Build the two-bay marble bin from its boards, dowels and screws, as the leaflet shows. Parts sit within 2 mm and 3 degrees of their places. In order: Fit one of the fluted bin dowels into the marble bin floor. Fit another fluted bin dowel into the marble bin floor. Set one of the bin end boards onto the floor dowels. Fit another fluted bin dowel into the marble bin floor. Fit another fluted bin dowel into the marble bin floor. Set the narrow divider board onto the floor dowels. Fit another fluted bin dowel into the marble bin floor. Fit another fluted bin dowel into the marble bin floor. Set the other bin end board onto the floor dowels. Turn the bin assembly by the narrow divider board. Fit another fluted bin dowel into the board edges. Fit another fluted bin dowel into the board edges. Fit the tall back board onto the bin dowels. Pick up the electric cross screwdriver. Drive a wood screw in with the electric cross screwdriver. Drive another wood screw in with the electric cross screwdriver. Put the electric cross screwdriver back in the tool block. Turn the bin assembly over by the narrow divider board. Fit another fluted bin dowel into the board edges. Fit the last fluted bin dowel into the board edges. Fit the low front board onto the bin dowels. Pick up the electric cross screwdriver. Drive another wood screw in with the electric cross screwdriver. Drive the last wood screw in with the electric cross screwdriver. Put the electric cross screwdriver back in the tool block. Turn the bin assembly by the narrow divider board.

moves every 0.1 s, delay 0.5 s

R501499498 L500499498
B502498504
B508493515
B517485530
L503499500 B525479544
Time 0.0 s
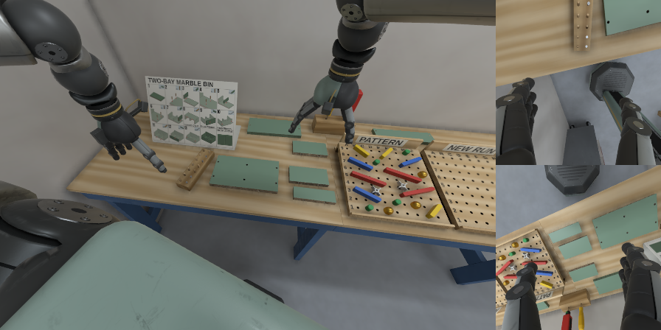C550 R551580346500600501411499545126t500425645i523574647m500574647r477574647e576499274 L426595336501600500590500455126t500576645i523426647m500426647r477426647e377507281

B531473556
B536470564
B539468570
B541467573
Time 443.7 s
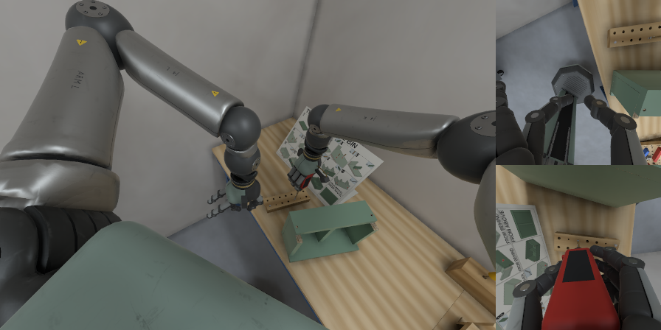C550 R555649351500600498410499456036t500474644i523526647m500528645r477522646e580543290 L498630314500600500600500506017t500518645i523397629m500484647r477398629e438526342

R501503498
hold
hold
hold
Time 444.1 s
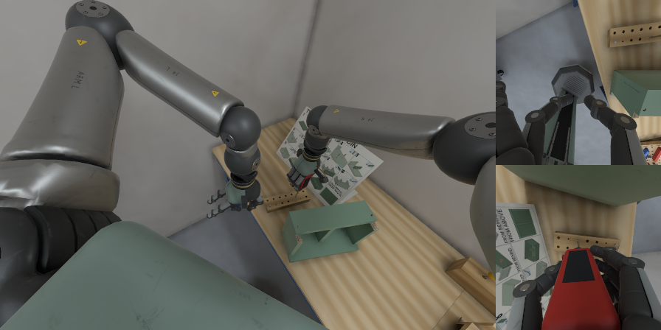C550 R555649352500600499410499456036t500474644i523526647m500528645r477522646e580544290 L498630314500600500600500506017t500518645i523397629m500484647r477398629e438526342

hold
hold
hold
hold
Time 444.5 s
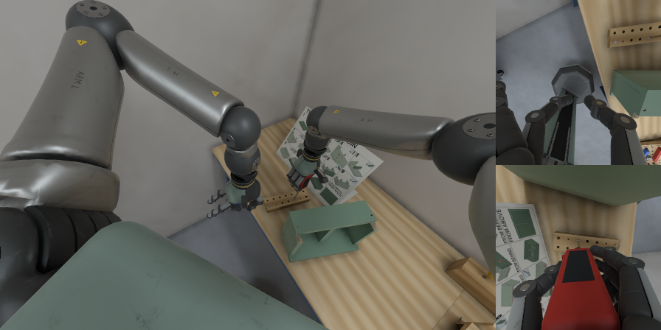C550 R555650352500600498410499456036t500474644i523526647m500528645r477522646e580544290 L498630314500600500600500506017t500518645i523397629m500484647r477398629e438526342

R501498498
R501495497e498495500
R501488498
R501481498
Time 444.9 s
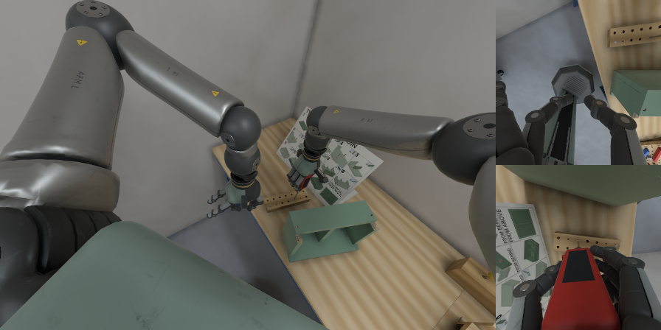C550 R555650352500600499410499456036t500474644i523526647m500528645r477522646e580544290 L498630314500600500600500506017t500518645i523397629m500484647r477398629e438526342

R500478498
R500478498
R500480498
R501480498
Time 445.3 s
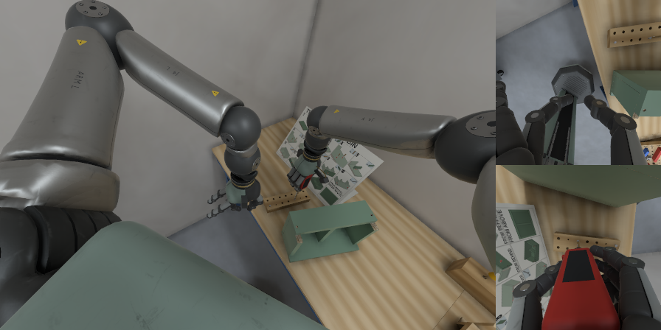C550 R555648351500600498410499456036t500474644i523526647m500528645r477522646e580542290 L498630314500600500600500506017t500518645i523397629m500484647r477398629e438525342

R504475496
R509467493
R518458486
R527453479
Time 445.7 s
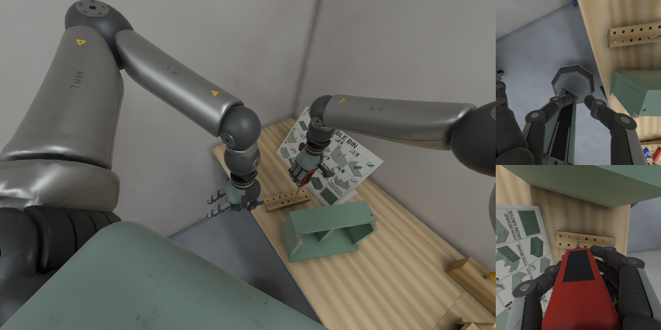C550 R555641352500600499410499456036t500474644i523526647m500528645r477522646e581538289 L498630314500600500600500506017t500518645i523397629m500484647r477398629e438525342

R535454474499501500500e529469475
R538457471e529470472
R540461470e529474469
R541463470e528477467
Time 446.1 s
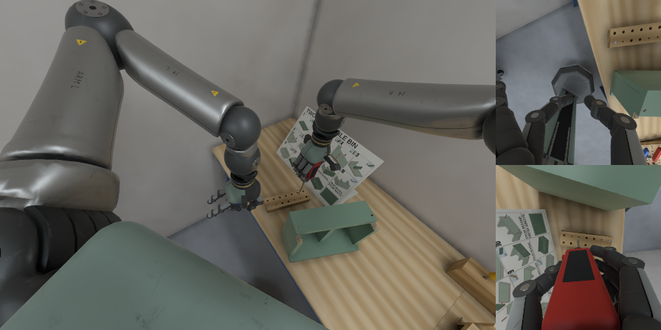C551 R557629350500600499410499456036t500474644i523526647m500528645r477522646e584531286 L498630314500600500600500506017t500518645i523397629m500484647r477398629e438525342

R542464469e526479465
R542465469e524481465
R542468468e517478463
R542473468e513478464
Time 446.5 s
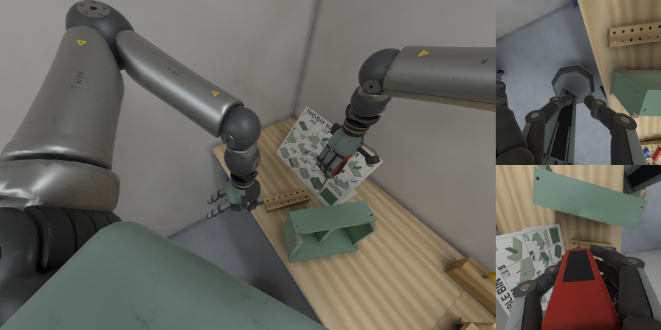C550 R574609338500600499410499456036t500474644i523526647m500528645r477522646e600515272 L498630314500600500600500506017t500518645i523397629m500484647r477398629e438526342

R538486470e515490470
R532501474e516501478
R520512484499500500500e511507490
R507514494e505508501
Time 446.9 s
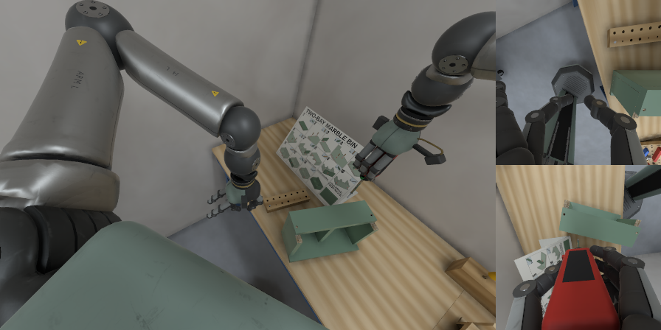C550 R592594324499600499410499456036t500474644i523526647m500528645r477522646e610505255 L498630314500600500600500506017t500518645i523397629m500484647r477398629e438526342

R499509499e501505504
hold
Rt500536482i500473490
hold
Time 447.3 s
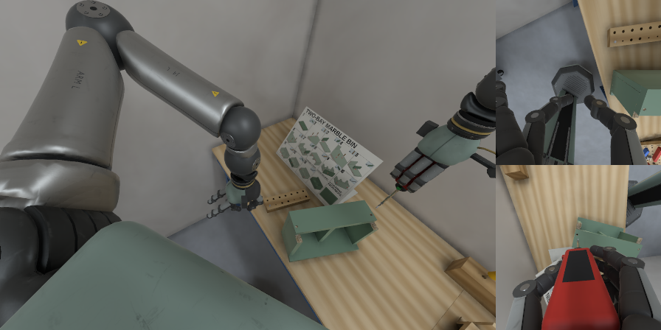C550 R605594314499600498410498456036t500474644i523526647m500528645r477522646e617504244 L498630314500600500600500506017t500518645i523397629m500484647r477398629e438526343

hold
hold
R499499500
hold
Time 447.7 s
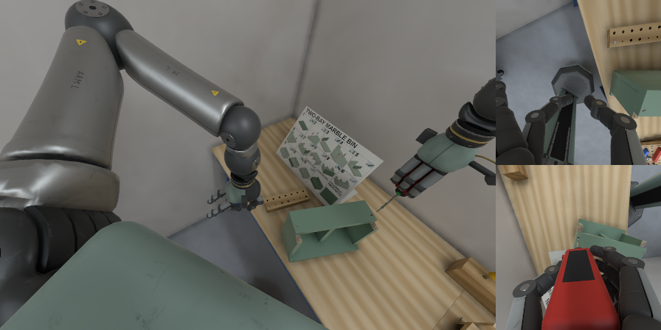C550 R605596314499600498410498456036t500474644i523526647m500528645r477522646e618505243 L498630314500600500600500506017t500518645i523397629m500484647r477398629e438525342

hold
hold
hold
R499498499
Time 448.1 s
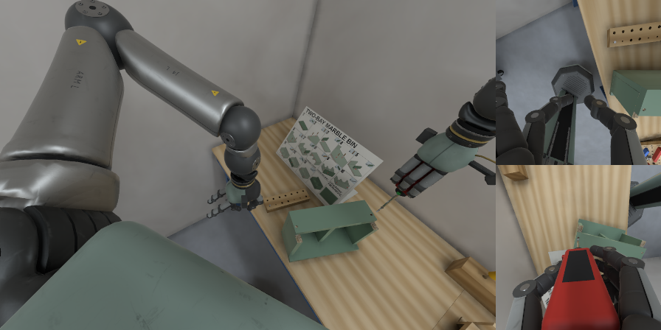C550 R605596314499600498410498456036t500474644i523526647m500528645r477522646e617505244 L498629314500600500600500506017t500518645i523397629m500484647r477398629e438525342

R499500499
R498503499
R498506499
R499506499
R499505499
R499503499
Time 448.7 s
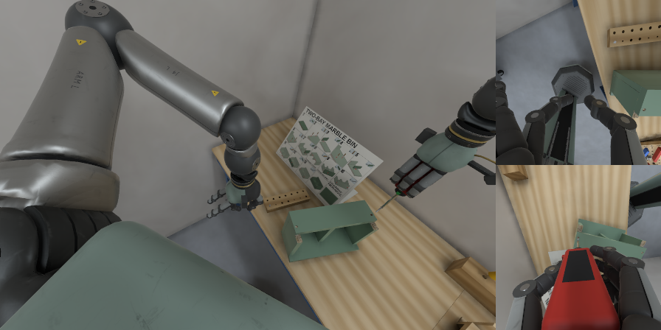C550 R605596314499600498410498456036t500474644i523526647m500528645r477522646e617505244 L498629314500600500600500506017t500518645i523397629m500484647r477398629e438525342

hold
hold
hold
hold
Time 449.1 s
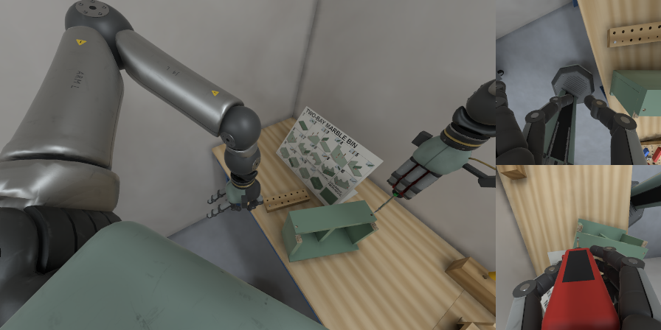C550 R605599314499600498410498456036t500474644i523526647m500528645r477522646e618506245 L498630314500600500600500506017t500518645i523397629m500484647r477398629e438525342

hold
R499498498
hold
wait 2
R499499499
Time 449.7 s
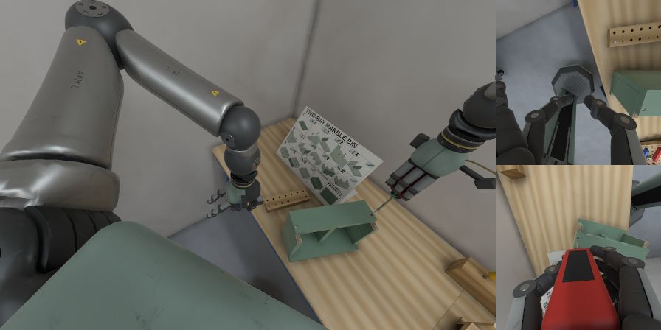C550 R605600314499600498410498456036t500474644i523526647m500528645r477522646e618507245 L498630314500600500600500506017t500518645i523397629m500484647r477398629e438525342

R499501499
R499503499
R499503499
R499503499
R499503499
R499503499
R499504499
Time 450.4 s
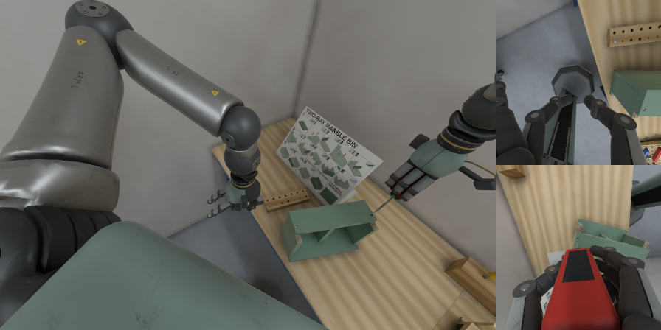C550 R605601314499600498410498456036t500474644i523526647m500528645r477522646e619507245 L498630314500600500600500506017t500518645i523397629m500484647r477398629e438525342

R499504499
R499503498
R499503498
R499503499
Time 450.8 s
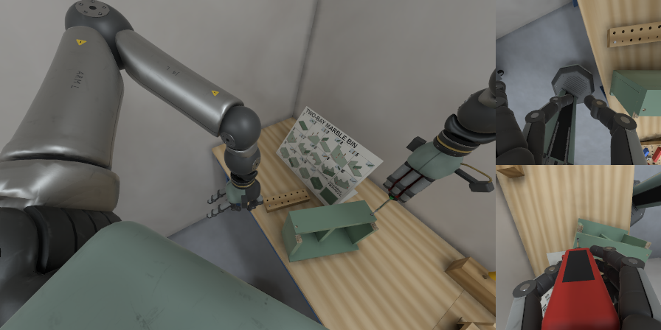C550 R605603314499600498410498456036t500474644i523526647m500528645r477522646e619508246 L498630314500600500600500506017t500518645i523397629m500484647r477398629e438525342

R499503499
R499503499
R499503499
R499498499
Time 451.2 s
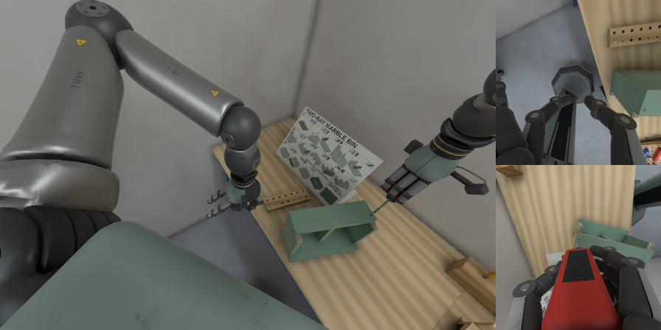C550 R605606314499600498410498456036t500474644i523526647m500528645r477522646e619510246 L498630314500600500600500506017t500518645i523397629m500484647r477398629e438525342

hold
hold
hold
hold
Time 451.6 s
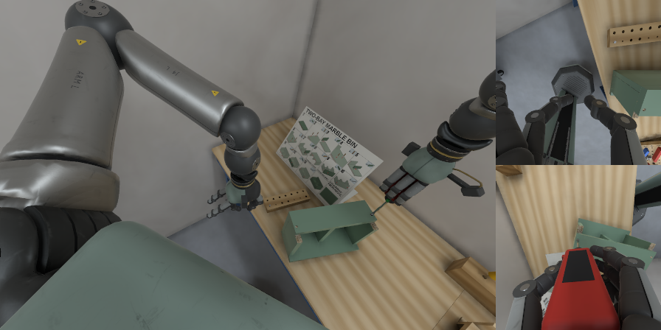C550 R605607314499600498410498456036t500474644i523526646m500528645r477522646e620510247 L498630314500600500600500506017t500518645i523397629m500484647r477398629e438525342

hold
R499499499
R499501499
R499504499
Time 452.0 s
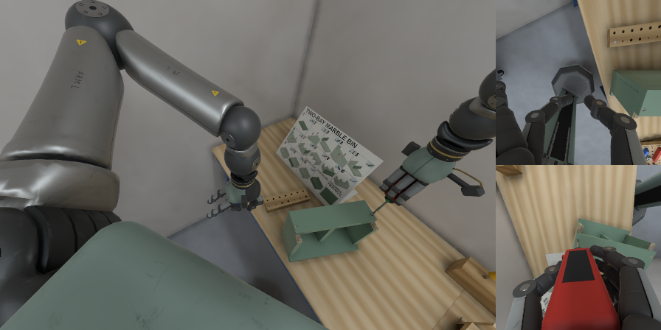C550 R604607314499600498410498456036t500474644i523526647m500528645r477522646e619510247 L498630314500600500600500506017t500518645i523397629m500484647r477398629e438525342

R499507499
R500508498
R500509498
R501510498
Rt500537480i500476492m500485496r500479492
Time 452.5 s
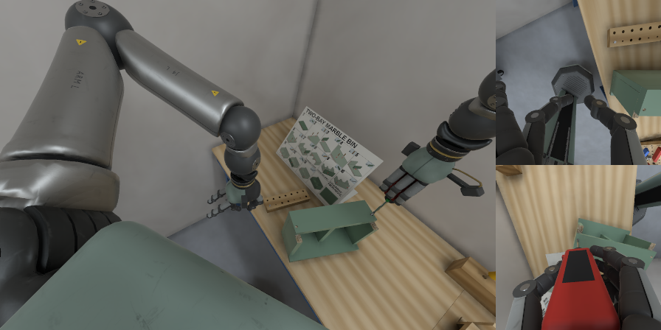C550 R605607315499600498410498456036t500474644i523526646m500528645r477522646e620511247 L498630314500600500600500506017t500518645i523397629m500484647r477398629e438525342

R501510498
hold
R500510498500500501500
hold
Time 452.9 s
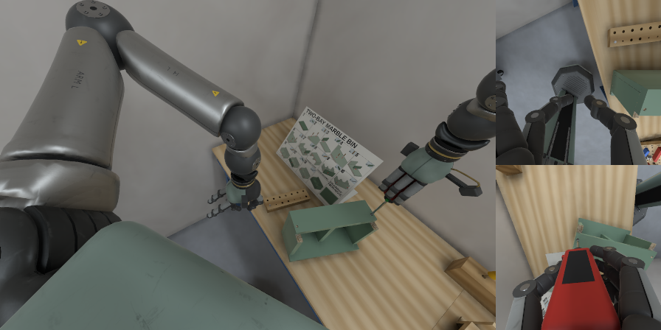C550 R605608315500600498410499456036t500474644i523526646m500528645r477522646e620511248 L498630315500600500600500506017t500518645i523397629m500484647r477398629e439526343

R500509497
R500509497
R500509497
hold
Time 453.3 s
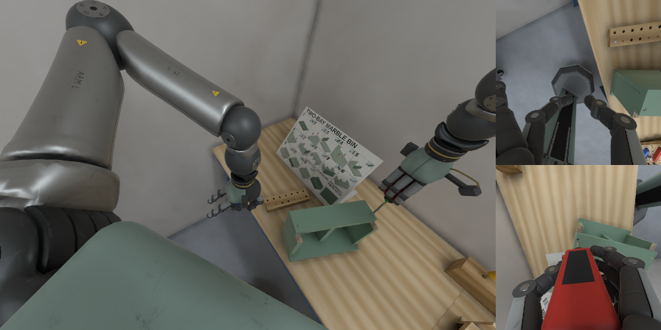C550 R605608315500600498410499456036t500475644i523526646m500528645r477517645e620511248 L498630315500600500600500506017t500518645i523397629m500484647r477398629e439526343

hold
hold
R500508498
hold
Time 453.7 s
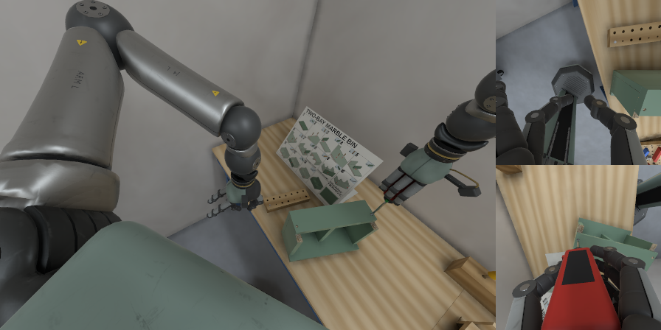C550 R605608315500600498410499456036t500475644i523526646m500528645r477517645e620511248 L498630314500600500600500506017t500518645i523397629m500484647r477398629e438526343

R500508498
R500509497
R500509497
R500510497
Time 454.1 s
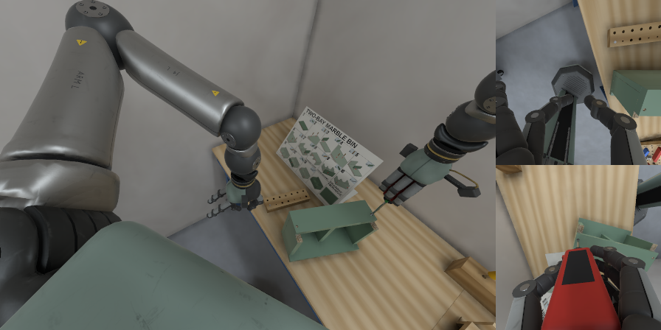C550 R605609315500600498410499456036t500475644i523526646m500528645r477516645e620512248 L498630314500600500600500506017t500518645i523397629m500484647r477398629e438526343

hold
hold
R500510498
hold
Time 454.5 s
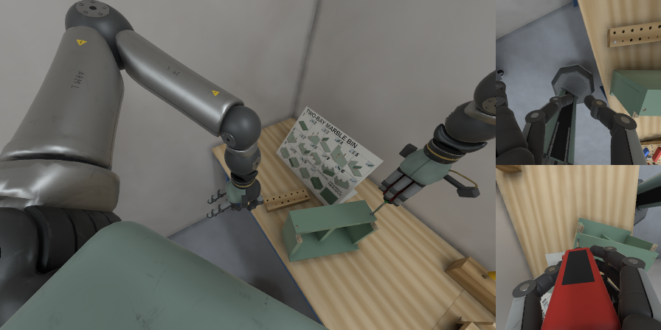C550 R605609315500600498410499455036t500475644i523526646m500528645r477516645e620512248 L498630314500600500600500506017t500518645i523397629m500484647r477398629e438526343

R500510497
hold
R500510497
hold
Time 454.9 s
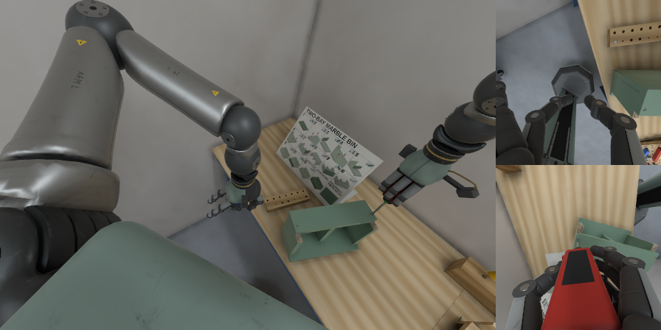C550 R605609315500600498411499455036t500475644i523526646m500528645r477516644e621512248 L498630315500600500600500506017t500518645i523397629m500484647r477398629e438526343

R500510497
hold
R500510497
hold
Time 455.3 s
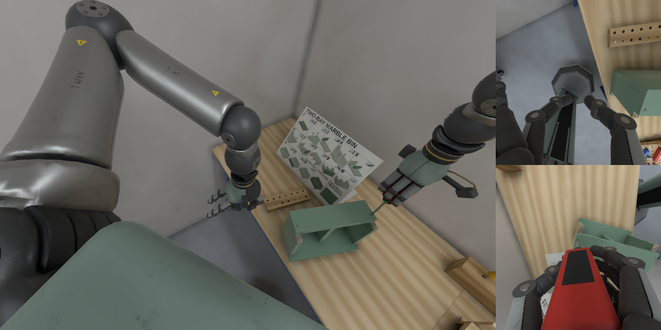C550 R605610315500600498411499455036t500475644i523526646m500528645r477515644e621512248 L498630315500600500600500506017t500518645i523397629m500484647r477398629e438526343

R500511497
hold
hold
hold
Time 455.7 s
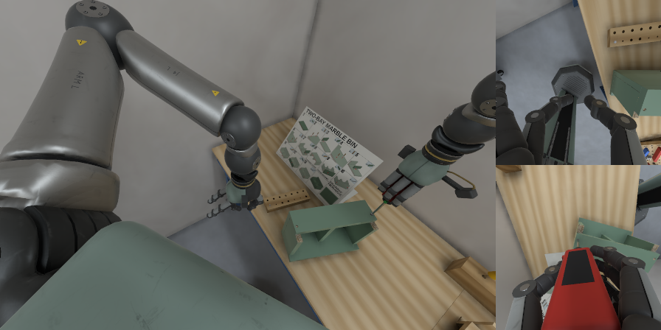C550 R605610315500600498411499455036t500475644i523526646m500528645r477515644e621512248 L498630314500600500600500506017t500518645i523397629m500484647r477398629e438526343

hold
R500510497
R500511497
hold
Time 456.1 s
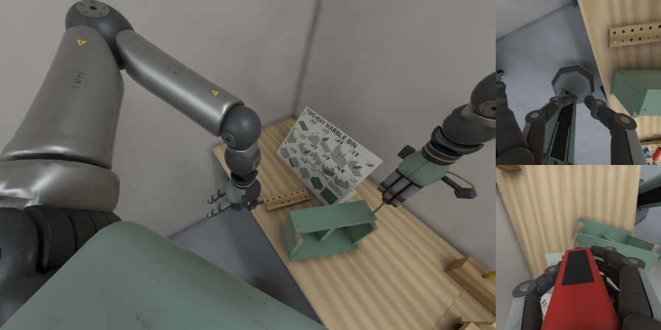C550 R605610315500600499411499455036t500475644i523526646m500528645r477514644e621512249 L498630315500600500600500506017t500518645i523397629m500484647r477398629e439526343

hold
hold
hold
hold
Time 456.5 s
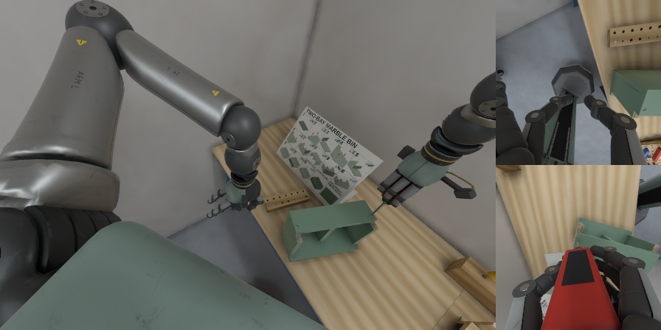C550 R605611315500600499411499455036t500475644i523526646m500528645r477514644e621513249 L498630315500600500600500506017t500518645i523397629m500484647r477398629e438526343

R500511497
hold
hold
hold
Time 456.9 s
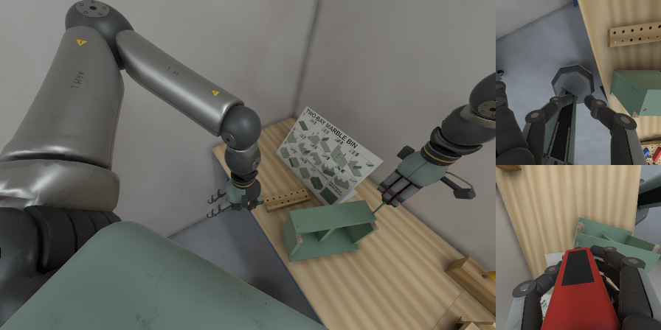C550 R605611315500600499411499455036t500475644i523526646m500528645r477514644e621513249 L498630315500600500600500506017t500518645i523397629m500484647r477398629e438526343

hold
hold
R500510496
Rt500536481i500476493r500490496
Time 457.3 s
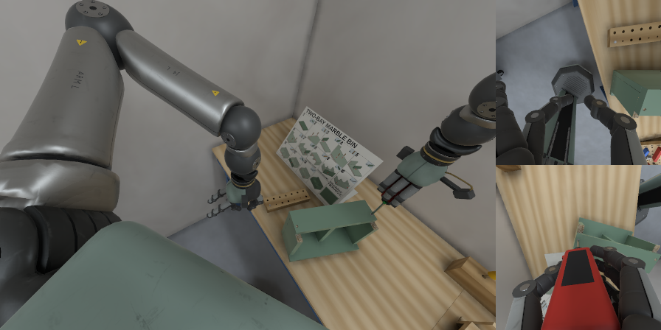C550 R605611315500600499411499455036t500475644i523526646m500528645r477513644e621513249 L498630315500600500600500506017t500518645i523397629m500484647r477398629e439526343

hold
R501510496
hold
hold
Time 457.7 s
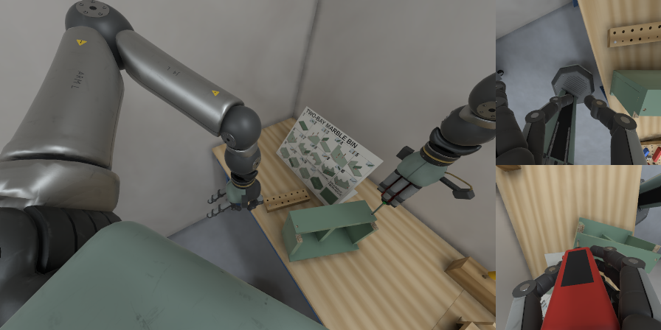C550 R605611315500600499411499455036t500475644i523526646m500528645r477512643e621513249 L498630314500600500600500506017t500518645i523397629m500484647r477398629e438526343

R500498496
R500484497
R487472503
R470467510
R455481514
R447500518e476499531
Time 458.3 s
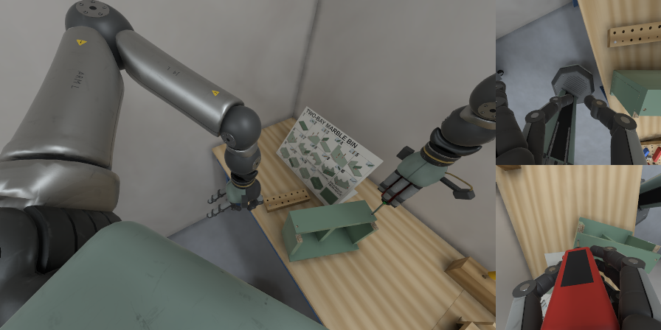C550 R605611315500600499411499455036t500475644i523527646m500529645r477510643e621513248 L498630314500600500600500506017t500518645i523397629m500484647r477398629e438526343

R446514520500501500500e474506536
R448519521e474511536
R449521519501500501500e474514535
R449521517e472515533
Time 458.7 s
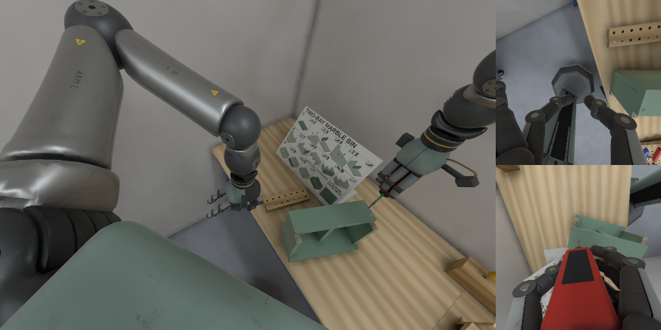C550 R594601319499600498410498456036t500475644i523527646m500529645r477510643e615508252 L498629314500600500600500506017t500518645i523397629m500484647r477398629e438525342

R449520516501501501500e469517532
R447521517e465519532
R449522518501500501500e463520530
R450525518501500501500e461522528
